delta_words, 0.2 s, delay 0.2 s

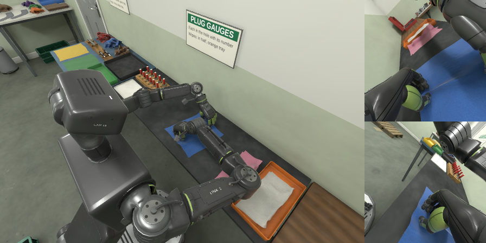R -25 780 560, -2 100 2, -64 -3 77, 18, tips 16 34 123, 21 66 126, 4 66 125, -12 64 121, -28 66 109. L 128 780 661, 2 100 -1, -64 2 77, 12, tips 16 -38 122, 21 -64 124, 4 -65 125, -13 -62 122, -28 -64 109. Base. Camera 794, -1 75 66, 100 1 0

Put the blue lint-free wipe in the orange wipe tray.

R right 2 down 5 near 3 tipnear 1 close 18t501513496i500492497m500497498r500499500l500497500 L down 5 away 1 tipaway 0 close 12t501491498i500507498m500505498r500503500l500503500 B500500500
